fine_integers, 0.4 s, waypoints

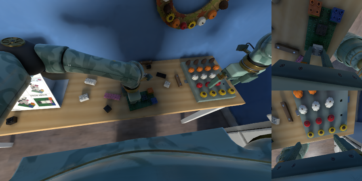R 355 -446 139, 0 0 -100, 0 -100 0, 110. L 374 -21 53, -1 -1 -100, -99 -15 1, 31. Base. Camera 166 -9 530, 47 -6 -88, -13 -99 0
35454,-44561,13940,31382,23,27,11000,37379,-2101,5312,23717,-20437,-73,3051,0,0,0

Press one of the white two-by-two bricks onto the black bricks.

35477,-44554,13957,31405,21,-10,11000,37411,-2109,4829,23746,-20411,-56,0,-39,40,-4
